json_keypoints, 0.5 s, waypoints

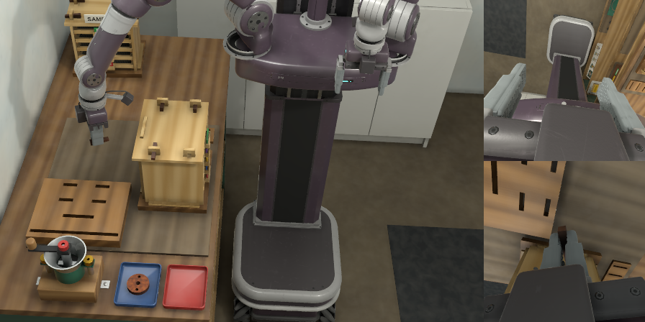R 267 -579 187, 3 -4 -100, -91 -40 -1, 9. L 273 86 413, 0 0 -100, 0 -100 0, 94. Base. Camera 1536 -192 1457, -69 0 -72, -3 100 3
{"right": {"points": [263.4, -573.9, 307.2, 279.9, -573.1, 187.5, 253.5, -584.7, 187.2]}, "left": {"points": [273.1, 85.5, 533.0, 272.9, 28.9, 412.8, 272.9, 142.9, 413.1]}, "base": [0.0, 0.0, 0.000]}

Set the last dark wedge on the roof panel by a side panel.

{"right": {"points": [277.8, -491.0, 386.4, 285.0, -496.4, 266.4, 266.1, -490.0, 266.6]}, "left": {"points": [272.8, 86.2, 533.0, 272.7, 29.3, 413.0, 272.7, 143.3, 413.1]}, "base": [-0.1, 0.0, 0.000]}
